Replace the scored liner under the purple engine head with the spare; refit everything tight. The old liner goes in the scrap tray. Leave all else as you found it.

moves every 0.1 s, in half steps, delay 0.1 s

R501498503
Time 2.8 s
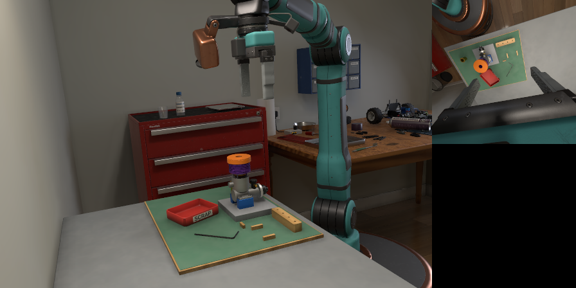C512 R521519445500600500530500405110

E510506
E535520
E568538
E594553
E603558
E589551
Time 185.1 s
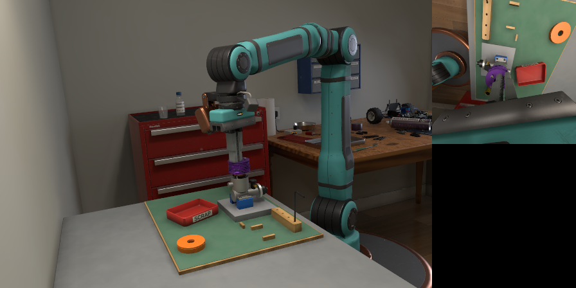C512 R508559464500600500441500419006

R500498500500340500500
R500498500500340500500
R500498500498340500500
R500498500498340500500
R500498500498338499500
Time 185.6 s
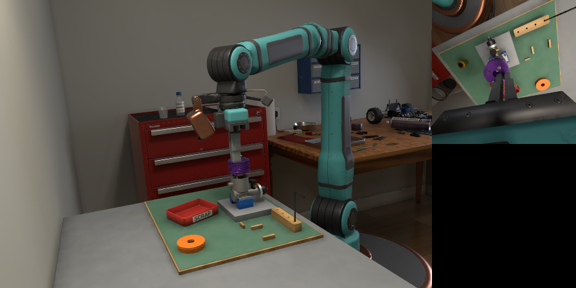C512 R508559464500600501540501408006

R500498500498338499500
R500498500499338499500
R500498500498340501500
R502498499498340501500
R502498500498340500500
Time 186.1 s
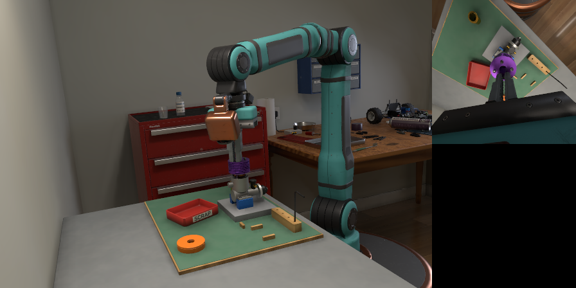C512 R508559465500600500599500489006

R502498500500340500500
R502498500500340500500
R502498501500340500500
R503498500500340500500
R503498500500340500500
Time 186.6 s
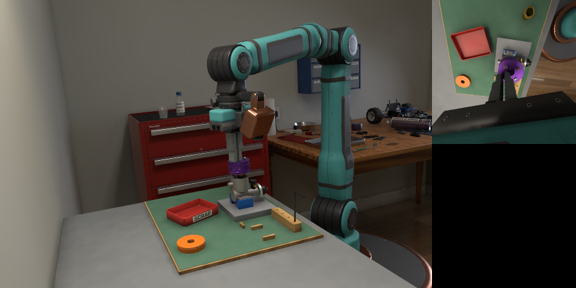C512 R508559464500600500560500580006

R502498499500338500500
R502498499500338500500
R502498500500346500500
R502498500500386500500
R502500501500438500510
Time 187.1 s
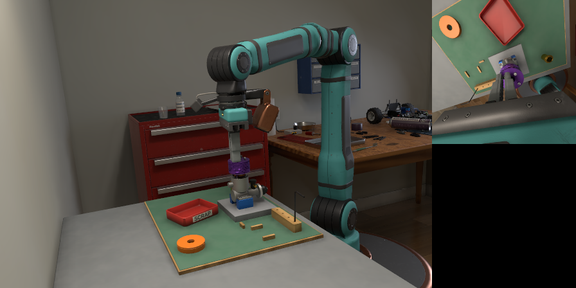C512 R508559464500600500463500593006

R502500501500516500506
R502498501500580500500
R501498503500628500500
R501496503500650500500
R501498502500658500500
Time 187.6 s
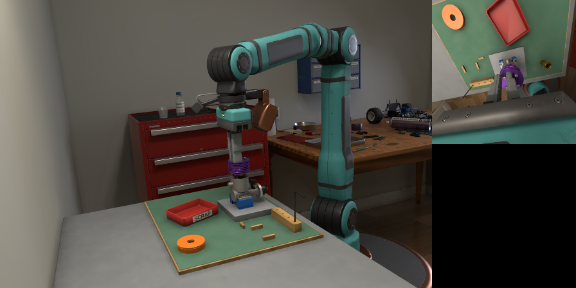C512 R508559464500600500485500599012

R502498502500660500500
R502498502500660500500
R501498502498660501500
R501496502498660501500
R501496501499662501500
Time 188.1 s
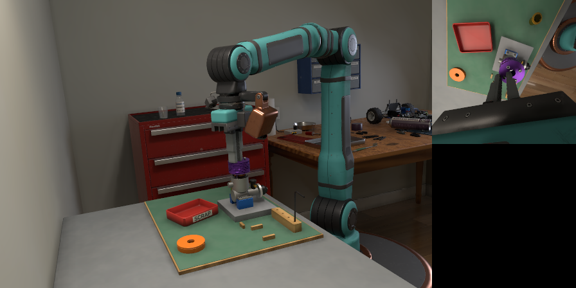C512 R508559464500600500577500563012

R502498501500662500500
R502498501500662500500
R502498502498660500500
R502498502498660500500
R503496503498660501500
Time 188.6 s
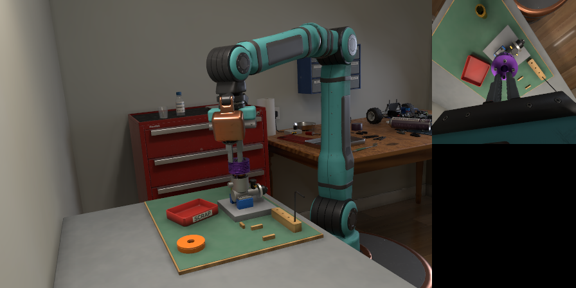C512 R508559464500600500594500465012

R501498502500662500500
R501498502500662500500
R502498501500662500500
R502498501500660500500
R501498502500660500500
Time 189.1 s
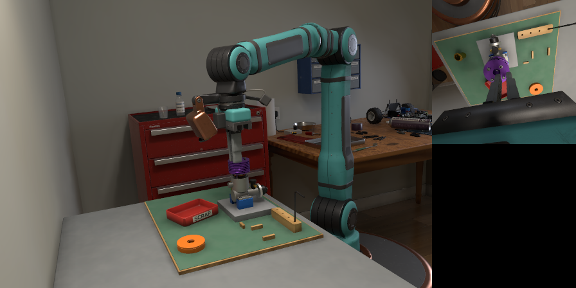C512 R508559464500600500517500401012

R502498502500660500500
R502498502502662500500
R503498501502662499500
R501498502500654500500
R501498501500614500500
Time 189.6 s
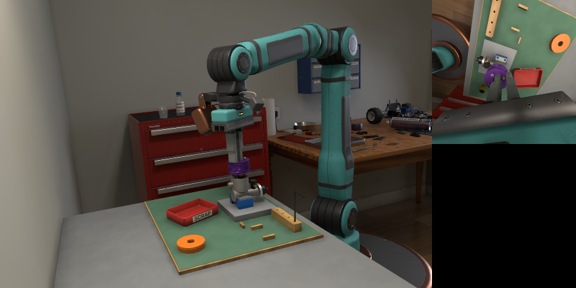C512 R508559464500600500423500436012

R501496503500568500500
hold
hold
hold
hold
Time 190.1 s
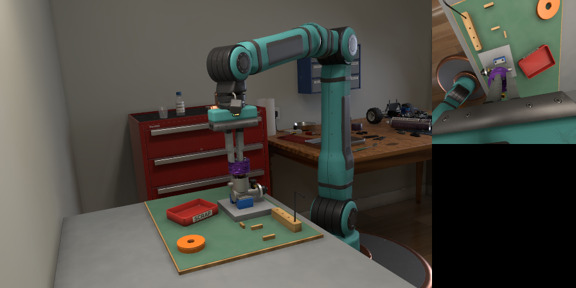C512 R508559464500600500404500471012

R502498501500454500489
R502498501500408500500
R502498501500366500500
R502498501500348500500
R502498501499342502500
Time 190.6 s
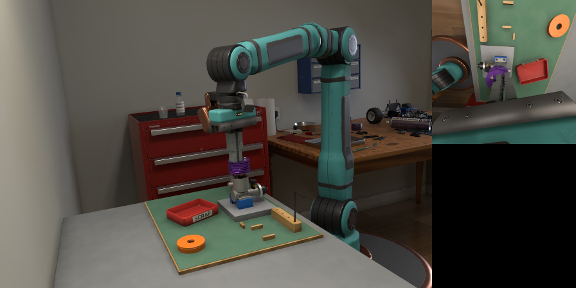C512 R508559464500600500433501426005

R501498501499340501500
R501498502498340501500
R500498500500340500500
R500498500500338500500
R500498500498338500500
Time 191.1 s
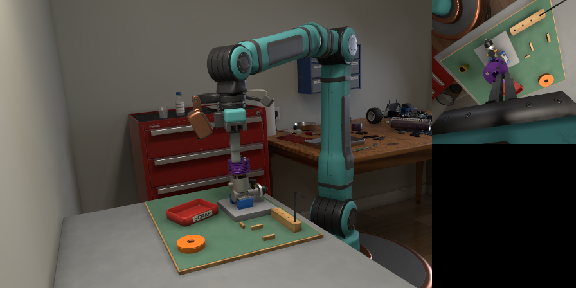C512 R508559464500600501530501404005

R500498500498338499500
R500498500498340499500
R500498500498340499500
R500496500500340500500
R500496500498338501500
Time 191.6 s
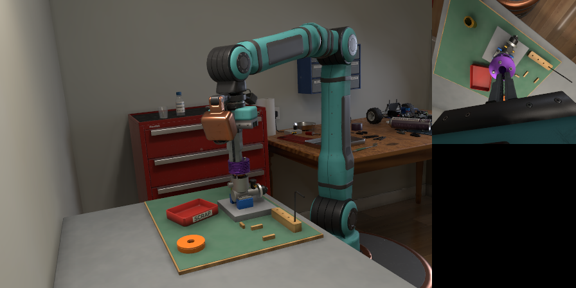C512 R508559465500600501597500477005

R502496500498338500500
R502496500498338500500
R502498500500340500500
R502498501500340500500
R502498501500340500500
